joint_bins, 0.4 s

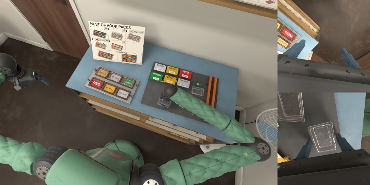R joints 104 68 -104 133 92 -85 -14, 560 -301 32, 0 -1 -100, -98 21 0, 74. L joints 129 87 -93 130 116 -115 68, 445 470 291, 0 0 -100, -34 94 0, 110. Torso joints 466. Base. Camera 214 -148 1000, 37 5 -93, 17 -99 2

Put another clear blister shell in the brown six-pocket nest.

128 128 128 128 128 128 128 144 128 128 128 128 128 128 128 255 128 128 128 128
